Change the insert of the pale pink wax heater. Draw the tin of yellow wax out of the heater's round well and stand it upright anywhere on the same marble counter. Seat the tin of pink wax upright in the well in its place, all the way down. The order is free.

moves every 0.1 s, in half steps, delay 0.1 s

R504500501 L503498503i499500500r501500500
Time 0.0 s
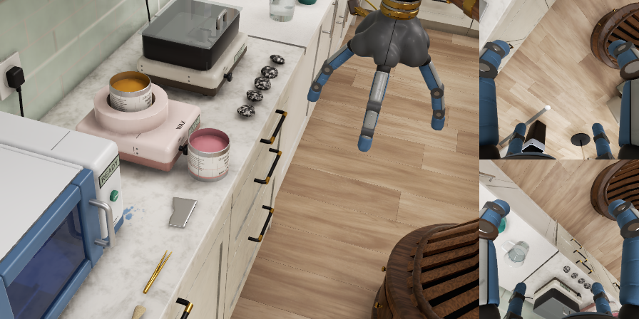C538 R613618694500600500469500405195t500390679i609500679m500609679r391500679e607565592 L567637468500600500531500595195t500610679i610500679m500390679r390500679e638588396

L492500508500502500500t500494500i494500500m500506500r506500500e484486507
L473504519500504502500t500488500i488500500m500512500r511500500e476464509
L448510532499506504500t500489500i489500500m500511500r511500500e450466522
L427514543499510504500t500492500i489500500m500511500r511500500e425490533
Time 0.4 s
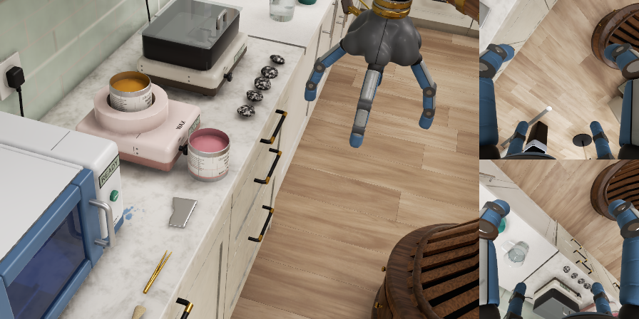C538 R613618694500600500469500405195t500390679i609500679m500609679r391500679e607565592 L560638472499600500534501594177t500599679i598500679m500402679r401500679e632583398

L418518550499514506500t500494500i489500500m500511500r511500500e413508542
L413516553498518508500t500495500i489500500m500511500r511500500e417510543
R504500501 L413518553498518510500t500494500i489500500m500511500r511500500e423512545
L415518553498520510500t500493500i489500500m500511500r511500500e426512547
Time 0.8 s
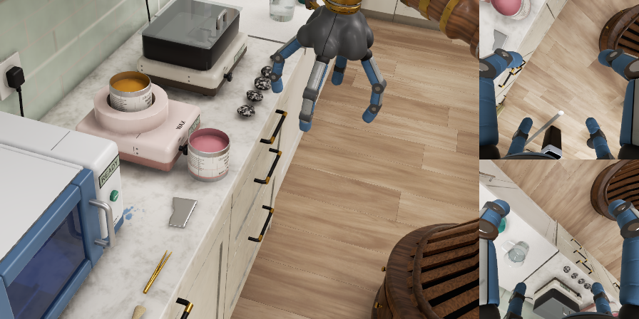C538 R613619694500600500469500405195t500390679i609500679m500609679r391500679e607565592 L540643483496600499545503589156t500591679i585500679m500415679r415500679e614584408

L415516553498522510500t500492500i489500500m500511500r511500500e427512552
L413516553498522510500t500491500i489500500m500511500r511500500e428512556
L413518553499522512500t500491500i495500500m500504500r505500500e437514554
L413518553499524512500t500491500i496500500m500505500r505500500e441516555
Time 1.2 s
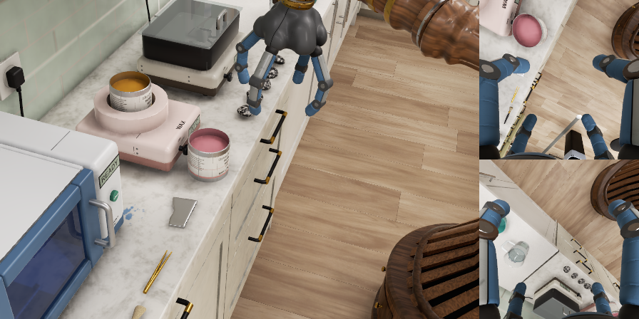C538 R613619694500600500469500405195t500390679i609500679m500609679r391500679e607565592 L520647495490599499559507581133t500580679i573500679m500427679r427500679e599586420

L413516553497524512500t500491500e440522561
L413516553497524512500t500500499i493500499m500507499r507500499e441528563
L415518553497524512500t500489499i478500497m500522497r522500497
L413516553497522512500t500499500i499500500m500501500r501500500
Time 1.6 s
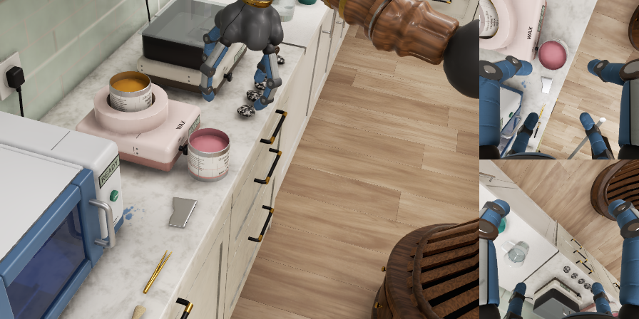C538 R613618694500600500469500405195t500390679i609500679m500609679r391500679e607565592 L500651506483599500572512568115t500572679i563500678m500437678r437500678e587590433

L413516553500522510500t500498500i507500501m500493501r493500501e449516573
L413516553500522510500e453506574
L413514553498520510500
L413514553498518510500
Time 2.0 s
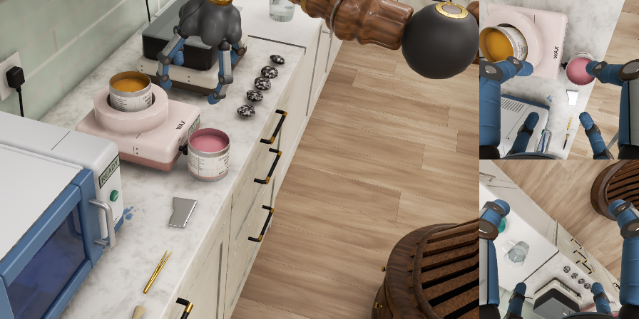C538 R613619694500600500469500405195t500390679i609500679m500609679r391500679e607565592 L480655518478598502582517555119t500570679i569500679m500431679r431500679e576592450

L411512552498516510500
L413514553500514510500e457508605
L419512550500510508500e462500610
L429508544
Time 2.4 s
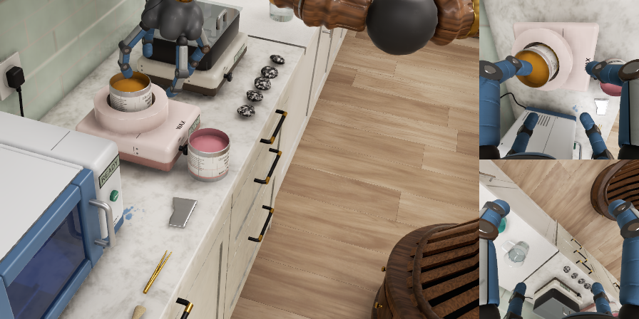C538 R613618694500600500469500405195t500390679i609500679m500609679r391500679e607564592 L460659529475597504586520547120t500570679i570500679m500430679r430500679e568593472

L436508539499502504500
L448506532
L462504524
L483502513
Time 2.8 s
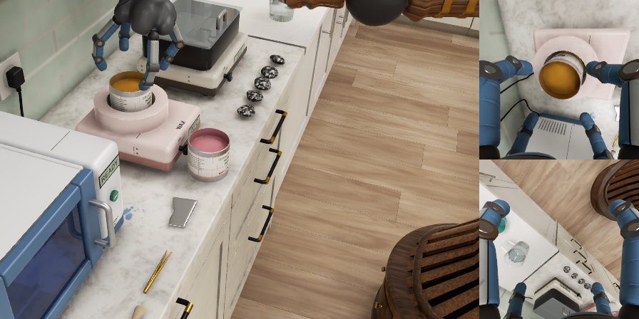C538 R613618694500600500469500405195t500390679i609500679m500609679r391500679e607564592 L447661537474597505587521546120t500570679i570500679m500430679r430500679e564593496

hold
hold
hold
hold
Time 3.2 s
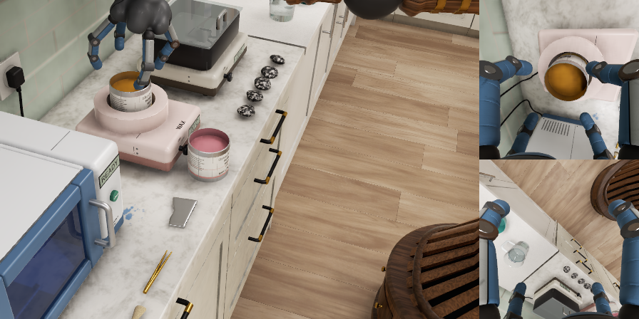C538 R613618694500600500469500405195t500390679i609500679m500609679r391500679e607564592 L446661537473596504586522546120t500570679i570500679m500430679r430500679e564593497

hold
L507496504
L509494504
L510494502
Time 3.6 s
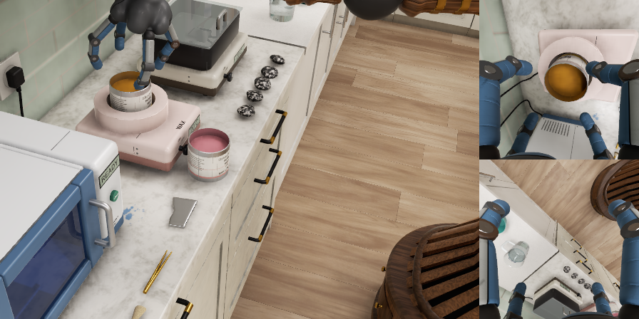C538 R613618694500600500469500405195t500390679i609500679m500609679r391500679e607564592 L447661537473596504586522546120t500570679i570500679m500430679r430500679e564593496

hold
hold
L506498501
Lt500498500i498500500m500502500r502500500
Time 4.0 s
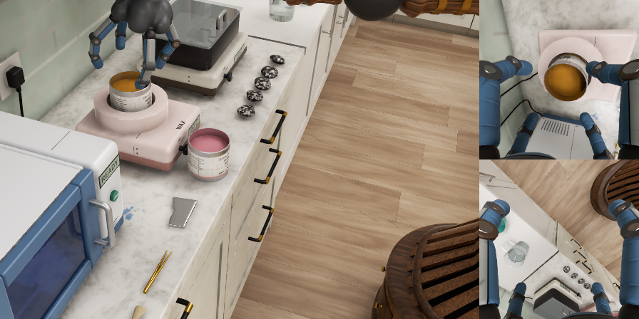C538 R613618694500600500469500405195t500390679i609500679m500609679r391500679e607564592 L447661537473596504586522546120t500570679i570500679m500430679r430500679e564593496

L506512501t500495500i495500500m500505500r505500500
L504530501
L504544501t500495500i495500500m500505500r505500500
L504550501t500495500i495500500m500505500r505500500
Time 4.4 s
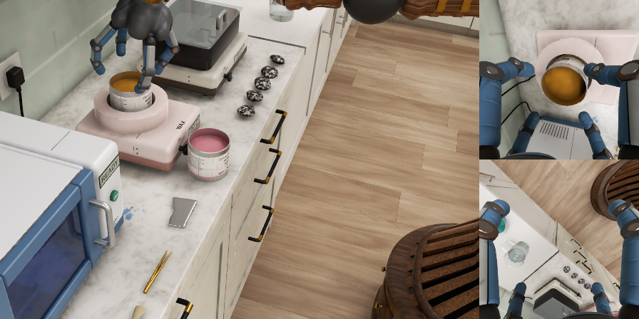C538 R613618694500600500469500405195t500390679i609500679m500609679r391500679e607564592 L447667537473596504586522546110t500565679i565500679m500435679r435500679e564596497

L506548501t500495500i495500500m500505500r505500500
L506538501t500495500i495500500m500505500r505500500
L508522500t500495500i495500500m500505500r505500500
L508506500t500495500i495500500m500505500r505500500
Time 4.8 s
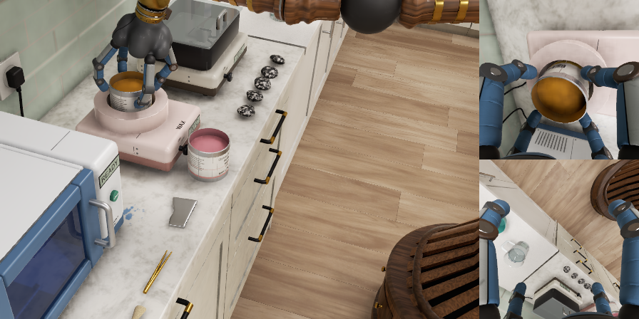C538 R613618694500600500469500405195t500390679i609500679m500609679r391500679e607564592 L447676537473596504586522546098t500558679i559500679m500441679r441500679e565601498

Lt500495500i495500500m500506500r505500500
Lt500495500i494500500m500506500r506500500
Lt500500501i494500500m500501500r506500500
Lt500499500i498500499m500503499r503500499
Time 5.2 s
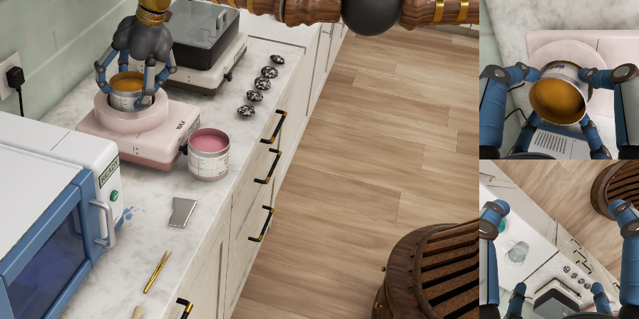C538 R613618694500600500469500405195t500390679i609500679m500609679r391500679e607564592 L447676537473596504586522546091t500554679i554500679m500444680r445500680e565602498

Lt500492498i490500497m500513497r511500497
Lt500486496i481500494m500521494r519500494
Lt500483495i476500493m500525493r524500493
Lt500484495m499525492r523500493
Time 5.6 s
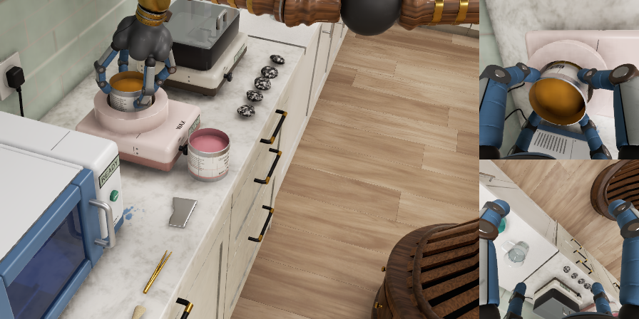C538 R613618694500600500469500405195t500390679i609500679m500609679r391500679e607564592 L447676537473596504586522546088t500553679i553500679m500445679r447500679e565602499

hold
hold
L506494499
L507494497
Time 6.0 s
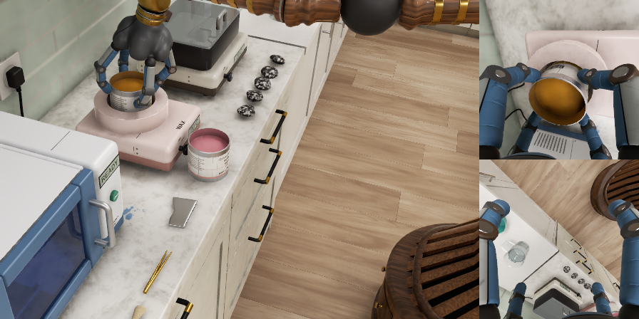C538 R613618694500600500469500405195t500390679i609500679m500609679r391500679e607564592 L447676537473596504586522546087t500553679i553500679m500446679r447500679e565601499

hold
hold
hold
L508476502
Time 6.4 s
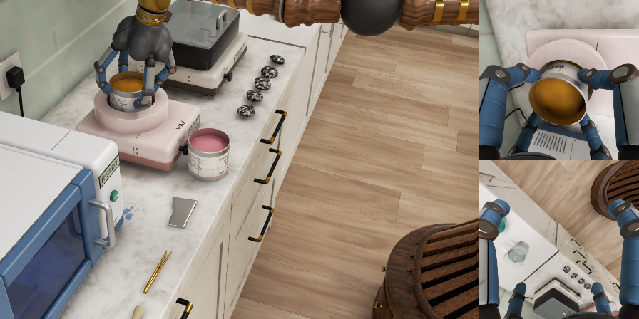C538 R613618694500600500469500405195t500390679i609500679m500609679r391500679e607564592 L447676537473596504586522546087t500553679i553500679m500446679r447501679e565602498

L508458502
L506444499e497468514
L508440502
L506442501
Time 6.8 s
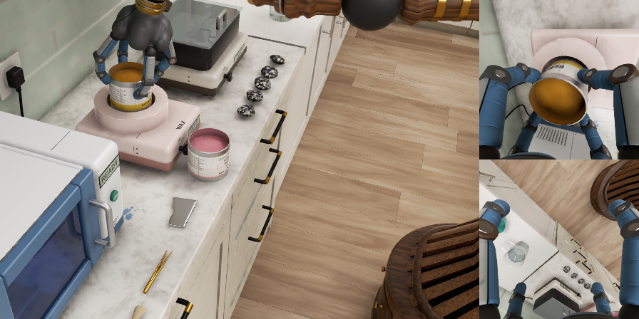C538 R613618694500600500469500405195t500390679i609500679m500609679r391500679e607564592 L447667537473596504586522546087t500553679i553500678m500446679r447501679e564596495

L506456501i478501493m500523493r523498493
L506474501
hold
hold
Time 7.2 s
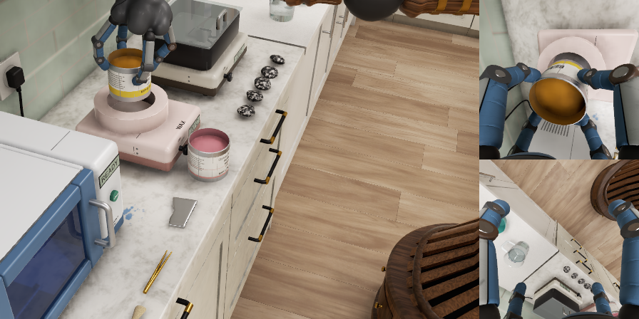C538 R613618694500600500469500405195t500390679i609500679m500609679r391500679e607564592 L447661537473596504586522546087t500553679i553500678m500446679r447500679e564593496

hold
hold
L513494480
L515494458
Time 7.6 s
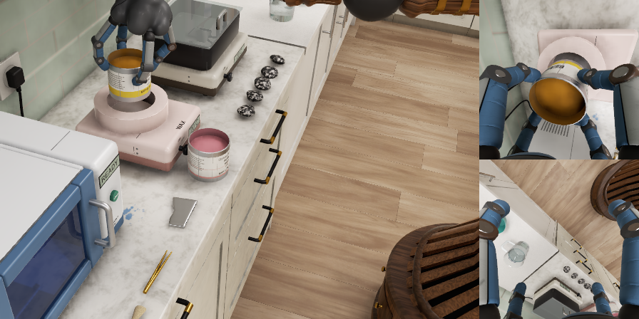C538 R613618694500600500469500405195t500390679i609500679m500609679r391500679e607564592 L447661536473596504586522546087t500553679i553500678m500446679r447500679e564593493

L519494431
L523494413
R504498501 L524494401e517502424
L523494403
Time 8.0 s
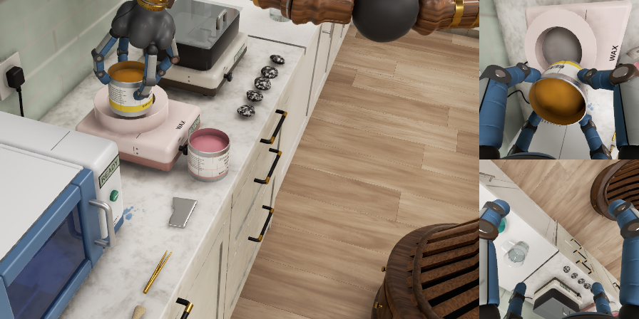C538 R613618694500600500469500405195t500390679i609500679m500609679r391500679e607564592 L450662517473596504586522546087t500553679i553500678m500446679r447500679e567594474

L525498405
L524506407
L522522411
L520540418e519524461
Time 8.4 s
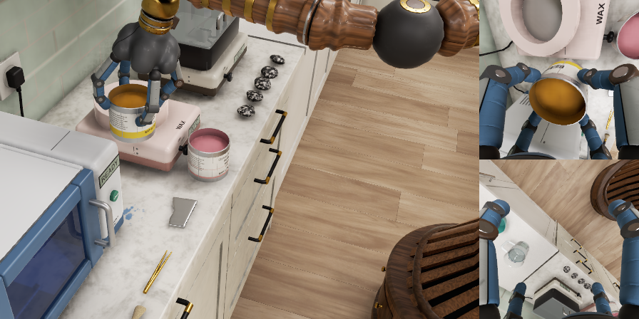C538 R613618694500600500469500405195t500390679i609500679m500609679r391500679e607564592 L455664496473596504586522546087t500553679i553500678m500446679r447500679e573598458

L516562438e515532477
L513578458e508542493
L511588480e502550511
L505584495e497548524
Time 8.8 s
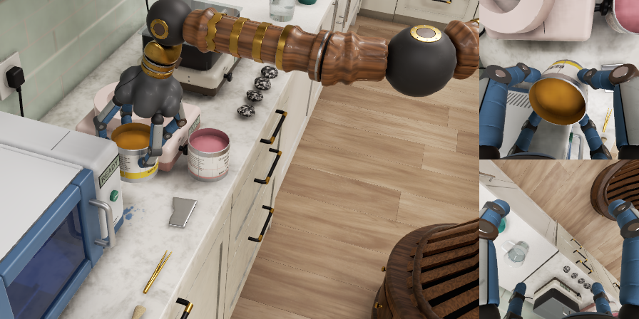C538 R613618694500600500469500405195t500390679i609500679m500609679r391500679e607564592 L457682485473596505586522546087t500553679i553500678m500446679r447500679e576606453

L503564503e496538526
L505542503e495530523
L506526501e496518520
L504516501
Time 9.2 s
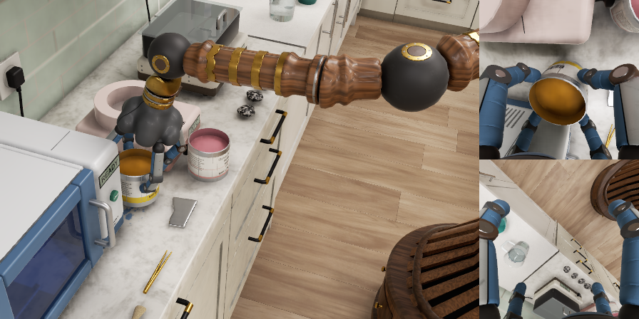C538 R613618694500600500469500405195t500390679i609500679m500609679r391500679e607564592 L457695486473596504586522546087t500553679i553500678m500446679r447500679e576613455

L504504501
hold
hold
hold
